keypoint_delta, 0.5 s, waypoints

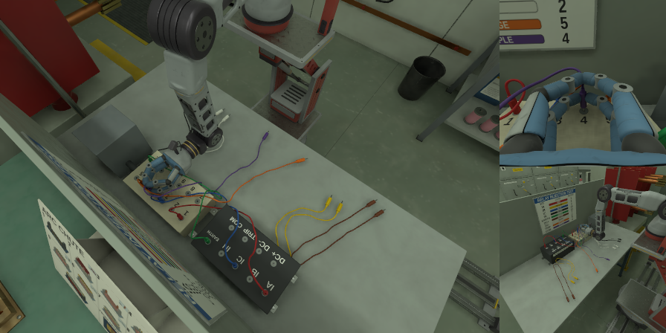R -293 710 294, -64 -1 -77, -77 0 64, 0, tips 18 -4 142, 18 5 143, -18 11 144, -18 -10 144. Base. Camera 830, 1 89 45, 100 -1 0

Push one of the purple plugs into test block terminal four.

R501514501t500524484i500465472m500459470r500542469
